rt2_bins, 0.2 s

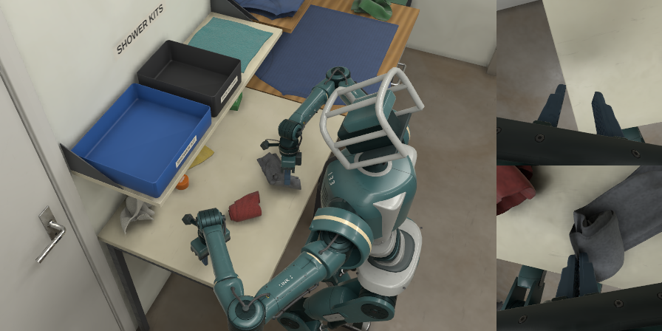R 309 -119 840, -9 22 -97, 32 -92 -24, 4. L 397 289 888, 6 -4 -100, -43 -90 1, 38. Base. Camera -55 982 2255, 28 -59 -76, -91 -41 -1

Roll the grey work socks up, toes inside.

0 132 123 132 149 136 141 245 128 128 128 128 128 128 166 128 128 128
